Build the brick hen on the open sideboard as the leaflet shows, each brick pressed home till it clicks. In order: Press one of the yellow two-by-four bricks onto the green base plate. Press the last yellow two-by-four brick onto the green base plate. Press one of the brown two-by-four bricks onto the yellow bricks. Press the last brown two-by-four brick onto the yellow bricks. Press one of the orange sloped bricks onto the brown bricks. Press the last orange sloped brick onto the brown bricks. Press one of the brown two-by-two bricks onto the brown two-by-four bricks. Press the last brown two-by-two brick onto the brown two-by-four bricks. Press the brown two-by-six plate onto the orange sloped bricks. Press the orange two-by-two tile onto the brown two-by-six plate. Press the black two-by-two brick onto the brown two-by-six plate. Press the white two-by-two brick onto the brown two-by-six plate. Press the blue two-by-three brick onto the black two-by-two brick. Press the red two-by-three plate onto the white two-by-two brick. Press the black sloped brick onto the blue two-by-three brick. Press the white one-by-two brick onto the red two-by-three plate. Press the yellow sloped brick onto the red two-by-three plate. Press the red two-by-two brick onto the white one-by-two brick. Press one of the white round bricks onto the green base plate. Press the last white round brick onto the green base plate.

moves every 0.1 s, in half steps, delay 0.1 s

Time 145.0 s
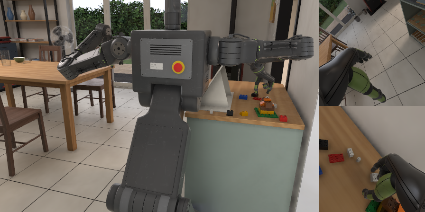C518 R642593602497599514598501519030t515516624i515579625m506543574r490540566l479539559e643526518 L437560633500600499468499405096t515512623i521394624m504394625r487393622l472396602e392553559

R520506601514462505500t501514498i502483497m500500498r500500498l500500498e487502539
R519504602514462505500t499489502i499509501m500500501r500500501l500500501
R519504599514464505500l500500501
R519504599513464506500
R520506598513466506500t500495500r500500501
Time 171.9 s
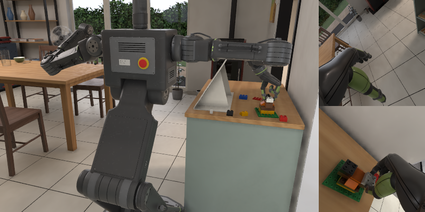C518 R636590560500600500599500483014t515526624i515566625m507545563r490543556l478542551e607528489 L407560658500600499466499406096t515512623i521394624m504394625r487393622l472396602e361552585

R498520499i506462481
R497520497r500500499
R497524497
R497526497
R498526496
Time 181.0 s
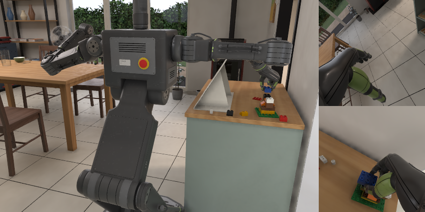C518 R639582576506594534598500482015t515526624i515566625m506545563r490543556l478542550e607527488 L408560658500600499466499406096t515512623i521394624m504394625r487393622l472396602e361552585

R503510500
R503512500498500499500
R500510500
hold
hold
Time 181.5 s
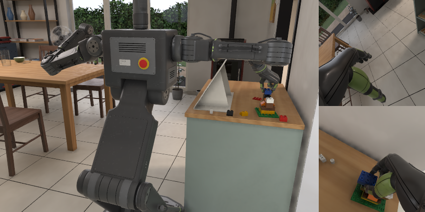C518 R640584576507594533598499482015t515526624i515566625m506545563r490543556l478542550e607527489 L408560658500600499466499406096t515512623i521394624m504394625r487393622l472396602e361552585

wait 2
R500500500
R500502500
R500504500
R500504500
R500504500
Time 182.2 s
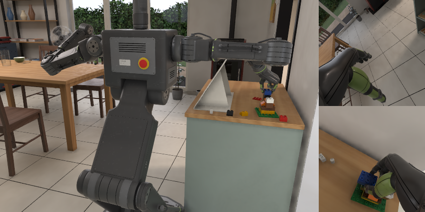C518 R640585576507594533598499482015t515526624i515566625m506545563r490543556l478542550e607527489 L408560658500600499466499406096t515512623i521394624m504394625r487393622l472396602e361552585

R498504499
R500506500
R500506500
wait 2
R498508499t503532488i505468486l500500501
R498514499t504539483i507462481
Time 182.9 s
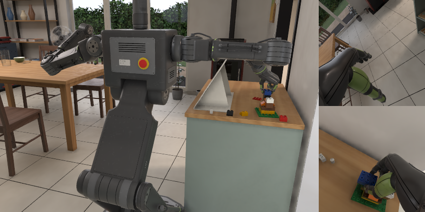C518 R640586576507594533598499482015t515526624i515566625m506545563r490543556l478542550e607527489 L407560658500600499466499406096t515512623i521394624m504394625r487393622l472396602e361552585

R498518499
R497520497i506461481
R497522497
R497526497
R497528497
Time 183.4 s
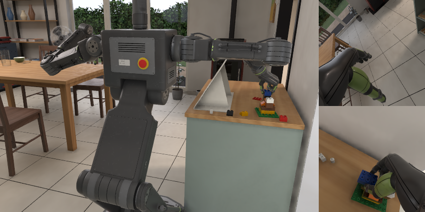C518 R639587576508594534598499482013t516528624i516567625m506545563r490543556l478542551e607527489 L407560657500600499466499406096t515512623i521394624m504394625r487393622l472396602e361552585

R500530497
R500530497
hold
hold
R504498501497500503500t502529489i504469488
R504496501t500510497i501489497
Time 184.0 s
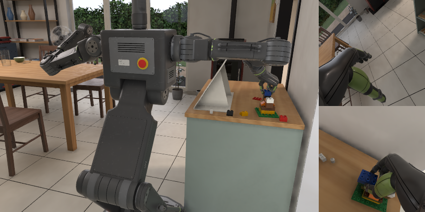C518 R639587576508593535598498482013t516528624i516568626m506545563r490543556l478542551e607527489 L407560657500600499466499406096t515512623i521394624m504394625r487393622l472396602e361552585

R505498504499500502500t500499500i499501500
R500496500t501497500i498503500
R498496499t502496500i499505500
R498490499t501489500i499510499m500499505r500498503l501498503
R500472500m500499506r500499503l500499503
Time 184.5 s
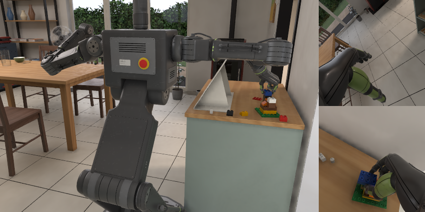C518 R640586576507594533598499482018t516525624i517571626m506545563r490543556l478542551e607527489 L407560658500600499466499406096t515512623i521394624m504394625r487393622l472396602e361552585

R502458501t499494500i499504499m500500506r500498507l501498505
R500470500i499499500m500500506r500499503l500499503
Rm500500506r500500502l500500502
Rr500500502l500500502
R499498502
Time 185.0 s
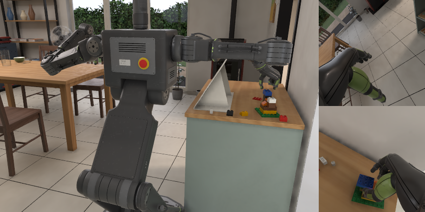C518 R640580576507594533598499482029t515516624i515577625m506544572r490541562l478540556e606527488 L407560658500600499466499406096t515512623i521394624m504394625r487393622l472396602e361552585

hold
Rt500497501i500504501r500499501l501500501
Rt500489502i500514501r500499501
Rt500479501i500522500r500499501
Rt500476499i500523498r500500502l500499501
Rt500482497i501516497
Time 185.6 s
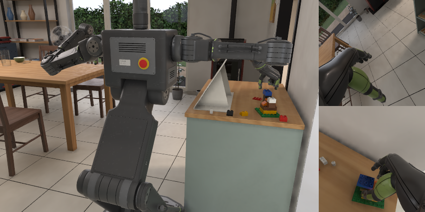C518 R640580577507594533598499482046t515506626i515590627m506544574r490540564l479540558e607527488 L408560658500600499466499406096t515512623i521394624m504394625r487393622l472396602e361552585

hold
hold
hold
R505506522496488502500t500510501i500495501
R510514547492474501500t500516501i499488502
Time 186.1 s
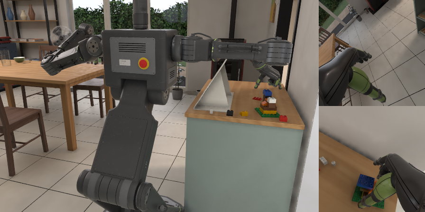C518 R640580577507594533598499482072t515488623i516606624m506544574r490540566l478539559e607527488 L408560658500600499466499406096t515512623i521394624m504394625r487393622l472396602e361552585

R511520559490468499500t500516498i499485500
R509520560490468499500t500512492i500486495
R509520560490468499500t501513483i500488488
R511518562490468499500i501488483
R509518560490466499500t500505491i501491487
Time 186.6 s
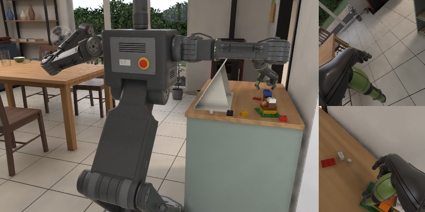C518 R642585591498597525599499510040t516510617i515585620m506544574r490540566l478539559e611527500 L408560658500600499466499406096t515512623i521394624m504394625r487393622l472396602e361552585

R509518560491466498500t500504496i501497493
R509520560493468496500t500502499i499500500
R508520559491468495500t500509498i501494499m500500498r500500498l501501499e507502560
R508518559491468495500t500502499i501497499m500499500r499500500l501500500e504496561
R509516560491466495500t500499500i500499500m500500501r500500501e499502560
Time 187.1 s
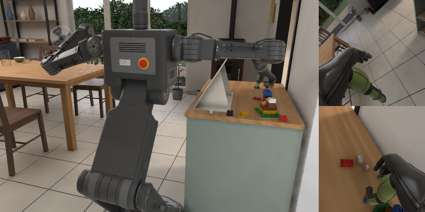C518 R644592608494599514591500540027t516518607i516577608m506544574r490540566l478539559e613529516 L408560658500600499466499406096t515512623i521394624m504394625r487393622l472396602e361552585

R508518559492466494500t500497500r500500501l500500501
R506520558492468494500
R506518558492468494500i500501500
R506520558494468492500
R506524549494470492500
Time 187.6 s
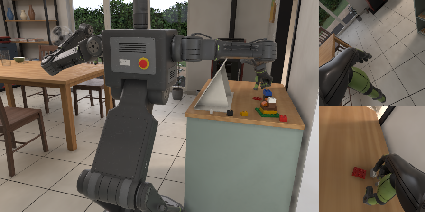C518 R647597624496600504574501567026t516518606i516575608m506544575r490540566l479539560e612531533 L408560658500600499466499406096t515512623i521394624m504394625r487393622l472396602e361552585

R504526535495474493500
R501516517498484496500
R500504503500494497500
hold
hold
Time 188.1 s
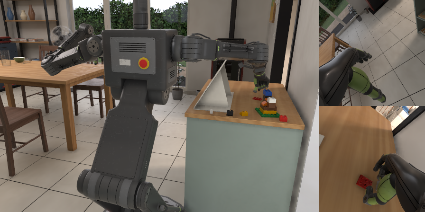C518 R648603632500600499560501580027t516518606i516576608m506544575r490540566l479539560e609534543 L408560658500600499466499406096t515512623i521394624m504394625r487393622l472396602e361553585

hold
hold
R498522499
R500546497
R500550497
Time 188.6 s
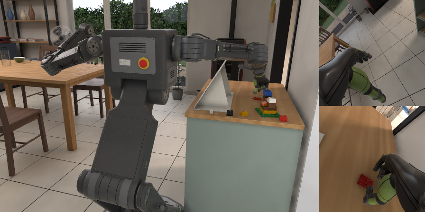C518 R647606632500600499561501580027t516518606i516576608m506544575r490540566l479539560e609535543 L407560658500600499466499406096t515512623i521394624m504394625r487393622l472396602e361552585

R500538497e494512510
R498520499
R498504499
hold
hold
hold
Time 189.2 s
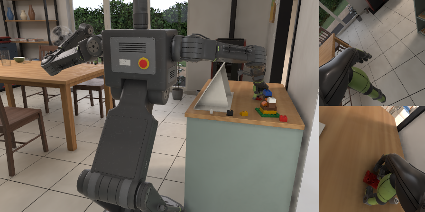C518 R647613632500600500561500580027t516518606i516576608m506544575r490540566l479539560e608538545 L408560658500600499466499406096t515512623i521394624m504394625r487393622l472396602e361552585

hold
R500500497
R500502497
R498504499
R498502499
R500502500
hold
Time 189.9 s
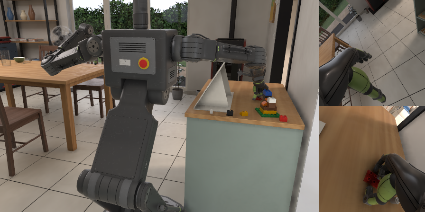C518 R647614632500600500561500580027t516518606i516576608m506544575r490540566l479539560e608539546 L408560658500600499466499406096t515512623i521394624m504394625r487393622l472396602e361552585

hold
Rt500504500i500496500
hold
Ri500495500
Rt500502500i500496501
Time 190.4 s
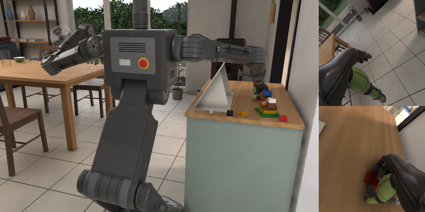C518 R647615632500600500561500580022t516521606i517572607m506544575r490540566l479539560e607539546 L408560658500600499466499406096t515512623i521394624m504394625r487393622l472396602e361552585

Ri500496501
Rt500501500i500496501
Rt501503500i501495500
Rt501504500i501495500
Rt501500500i500499500
Rt500502499i500498499m500500499r500500499l500500499
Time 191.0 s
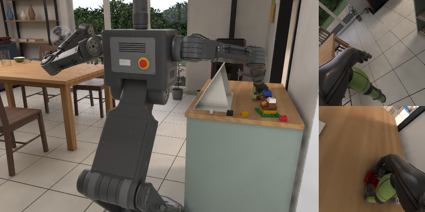C518 R647614632500600500561500580017t517523607i517567607m506544575r490540566l479539560e607539546 L407560658500600499466499406096t515512623i521394624m504394625r487393622l472396602e361552585

Rt500504498i500496498m500500497r500500497l500500497
R500500497t500506498i501495498l501500497
R500500497m500500497r500500497
Rm500500497r500500497l501501498
R500502497m500500497l501501498
Rm500500497r500500497l500500498
Rm500500497r500500497l500500498
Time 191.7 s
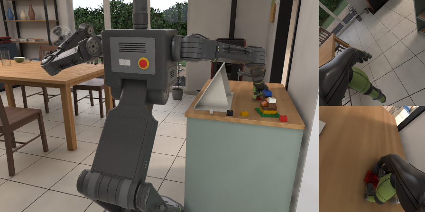C518 R647615632500600500561500580016t517525606i518568607m506544569r490540561l479540555e607539546 L407560658500600499466499406096t515512623i521394624m504394625r487393622l472396602e361552585

hold
Rm500500497r500501497l500501498
hold
Rm500500497l500501498
R500494497
R500472494500504500500m500501498r499501499l500501499
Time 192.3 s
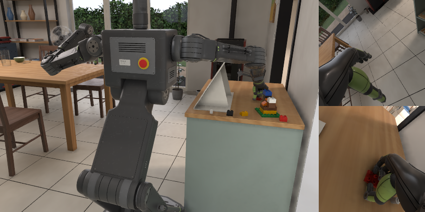C518 R647615632500600500561500580016t517525606i518568607m506544564r490541557l478541552e607539546 L407560658500600499466499406096t515512623i521394624m504394625r487393622l472396602e361552585

R501446490502508501500
R495424475502516501500
R491412458500526500500r500502499
R491408448500532500500
R492410444500534500500
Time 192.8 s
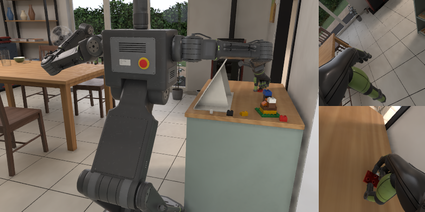C518 R646597626500600500572500569016t517525606i518568607m506545563r490543556l478542551e611532537 L408560658500600499466499406096t515512623i521394624m504394625r487393622l472396602e361553585

R491412443500534500500
R489416441499534502500e505470454 Le500502500
R488426430499534502500
R486442417499534502500
R486464405499534502500
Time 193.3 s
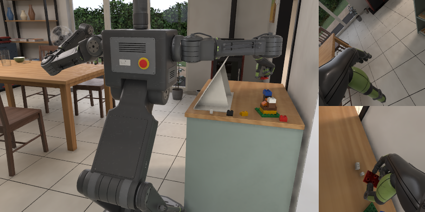C518 R644576609500600501590499543016t517525606i518568607m506545563r490543556l478542551e613524522 L408560658500600499466499406096t515512623i521394624m504394625r487393622l472396602e361553585

R484484398499534502500
R483500396499532502500
R483510396499532502500
R484522401497534500500
R485534403497534503500
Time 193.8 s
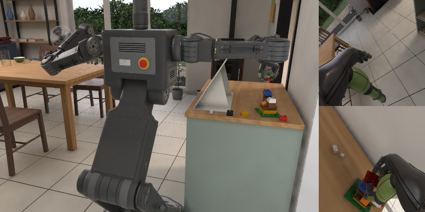C518 R640574581501600501599499513016t517525606i518568607m506545563r490543556l478542551e611526502 L408560658500600499466499406096t515512623i521394624m504394625r487393622l472396602e361553585

R487542410499532502500
R487544419499530502500
R488542440499524502500
R492536459497518500500
R497522482497510500500
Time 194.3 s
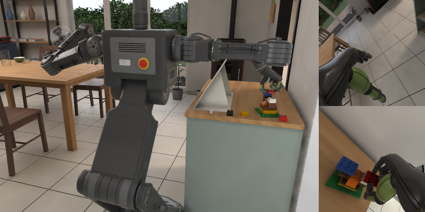C518 R637585561500600501599500486016t517525606i518568607m506545563r490543556l478542551e606527488 L407560657500600499466499406096t515512623i521394624m504394625r487393622l472396602e361553585

R500508494
hold
R500498500500500500500
R502498501
R512502502500490500500e495506493
R519506503500480500500e489508485
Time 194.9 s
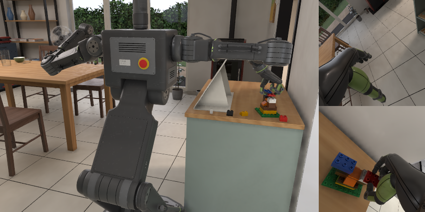C518 R637587559500600500599500484016t517525606i518568607m506545563r490543556l478542551e606527487 L407560658500600499466499406096t515512623i521394624m504394625r487393622l472396602e361553585

R514506502500484500500
R504506501
hold
hold
hold
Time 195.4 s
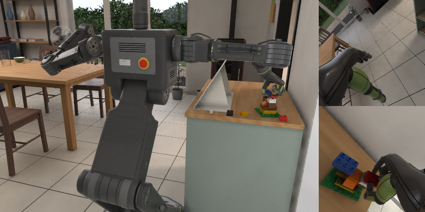C518 R639589560500600500600500493016t517525606i518568607m506545563r490543556l478542551e605528486 L408560658500600499466499406096t515512623i521394624m504394625r487393622l472396602e361553585

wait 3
R500502500
R500506500
R499510502
R497510500t499504498i501493498
R498510499
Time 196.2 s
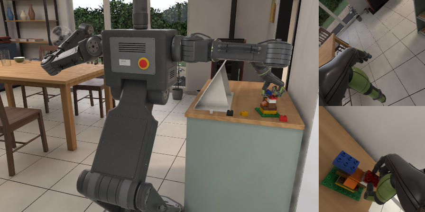C518 R639591560500600500600500493016t517526606i518568607m506545563r490543556l478542551e605528486 L407560658500600499466499406096t515512623i521394624m504394625r487393622l472396602e361553585

R500498500
hold
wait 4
Rt500502499i501496498
R500496500t500501500i500499500
Rt500498500i500502500
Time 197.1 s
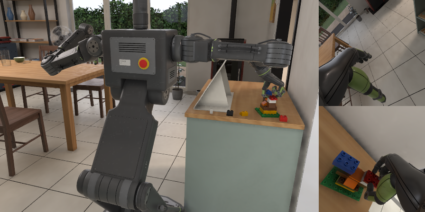C518 R639591560500600500600500493016t517526606i518568608m506545563r490543556l478542551e605528486 L408560658500600499466499406096t515512623i521394624m504394625r487393622l472396602e361553585

R500494500t499496500i499504500
R500486500
R499482502t500498500m500499504r500499502l500499501
R499484502m500498507r500498506l500500503
R499488504m500498508r500498504l500499504
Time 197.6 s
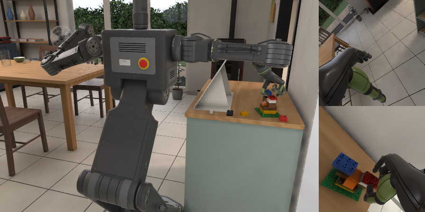C518 R639588560500600500600500493021t516522607i517572608m506545563r490543556l478542551e605528486 L408560658500600499466499406096t515512623i521394624m504394625r487393622l472396602e361553585

Rm500500506r500497504l501497504
Rm500501505r500498504l501498505
R500498500
Rm500500502
Rt501506500i501494500r500501503l500500502
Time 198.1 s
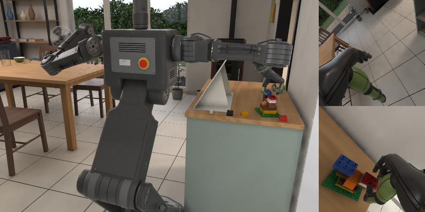C518 R639587560500600500600500493021t516522607i517572608m506544573r490539564l479539558e605528486 L408560658500600499466499406096t515512623i521394624m504394625r487393622l472396602e361553585

Rt501508500i501497499r500501502
Rt501510497i502491496m500500498r500501500l500500499
Rt500507500i500495500m499500500r500500501l501500500
Rm500500501
Rt500498501i500498502m500500501r500500501
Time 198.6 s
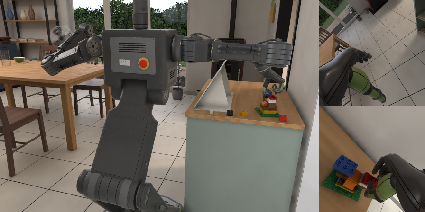C518 R639587560500600500600500493007t518531605i518564606m506544573r490540565l478539559e605528486 L408560658500600499466499406096t515512623i521394624m504394625r487393622l472396602e361553585

Rt500499500i500497500
Rt500501500
Rt501503498i501495498r500500499
Rt501512494i502488494m500500497r500500497l500500498
Rt500502499i500498499m500501500r500500499l499500500
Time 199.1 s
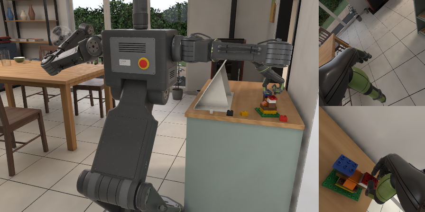C518 R639587560500600500600500493004t517533606i518561607m506543574r490540566l479539559e605528486 L408560658500600499466499406096t515512623i521394624m504394625r487393622l472396602e361553585

R500500500t499498502i499503502m500500501r500500501l500500501
hold
R498502499t500497502i499504502
R498502499
R498506499
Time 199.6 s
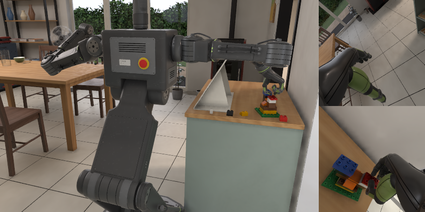C518 R639587560500600500600500493003t517534606i518560608m506544574r490540566l479539560e605528486 L408560658500600499466499406096t515512623i521394624m504394625r487393622l472396602e361553585

R500510500
hold
hold
hold
R499504502
R497510500i500501501
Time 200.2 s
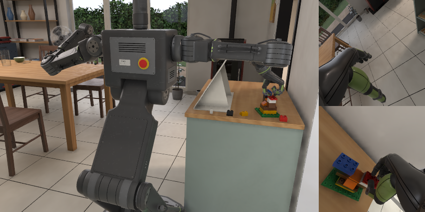C518 R639589560500600500600500493003t518534606i518560607m506544574r490540566l479539560e605528486 L407560658500600499466499406096t515512623i521394624m504394625r487393622l472396602e361553585

R496514499
R497518497i500501502
R497520497t500499501
R497524497i499501503
R496528499i499502502
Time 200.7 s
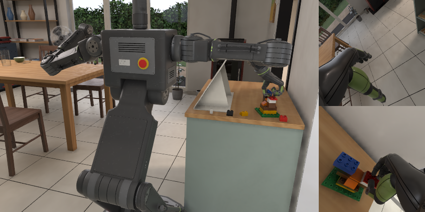C518 R639590560501600501600499493003t518534605i519560606m506544574r490540566l479539560e605528486 L407560657500600499466499406096t515512623i521394624m504394625r487393622l472396602e361553585

R496530499t500502500i500499501m500500499r500500499l500500499
R495532496t500504499i500497500m500500497r500500497l500500497
R497532497t501507499i501493500l501500497
R497532497t501509498i501491499m500500497r500500497
Rt501509498i501491499m500500497r500500497l501501497
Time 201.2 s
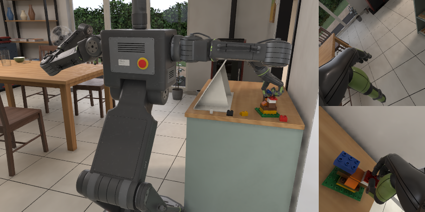C518 R639590560502600502600498492000t518537603i519560603m506544572r490540564l479539558e605528486 L407560657500600499466499406096t515512623i521394624m504394625r487393622l472396602e361553585

Rt500506499i501494500m500500497
Rt500501502i500498502m500500497r500500497
Rt499499503i499500503m500500497r500500497l500500498
R506498502499500502500t499498503i499501503m500500498r500500498
R506490502497500503500t499494505i499505505m500500502r500500502l500500501
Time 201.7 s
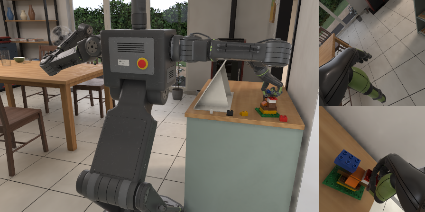C518 R638591560501600502600499493000t519541601i520554602m506544567r490540560l479540554e605528486 L407560657500600499466499406096t515512623i521394624m504394625r487393622l472396602e361552585

R504476501t499490506i498508504m500500505r500500504
R500454500t499490503i498509503l500499506
R498454499m500501504
R497476500m500500502r500500502
Rt500499500m500500502r500500502
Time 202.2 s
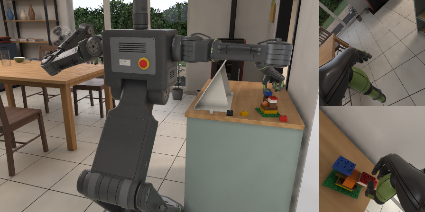C518 R639583560500600501600500493009t517530606i518564608m507544572r490540563l479539559e605528485 L407560658500600499466499406096t515512623i521394624m504394625r487393622l472396602e361553585

hold
Rm500500501r500500502
hold
R500498500
Rt501497504i499504506
Rt500486514i497516515
